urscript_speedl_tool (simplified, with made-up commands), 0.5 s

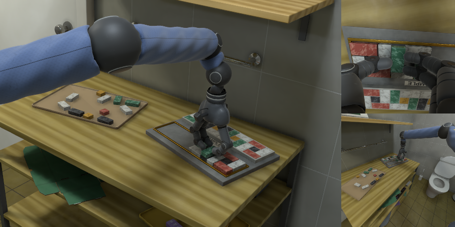R 164 746 1256, -1 100 0, -63 -1 78, 20, tips 0 -23 159, 15 20 160, -15 20 160. Base. Camera 793, 2 44 90, 100 -5 0

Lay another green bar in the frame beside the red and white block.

speedl(in_tool([-0.001, -0.002, 0.020, 0.00, 0.00, 0.00]), a=5)
rq_move(227)
set_thumb([0.000, -0.006, 0.005])
set_index([0.000, 0.002, 0.002])
set_middle([0.000, 0.003, 0.003])
set_base([0.000, 0.000, 0.000])
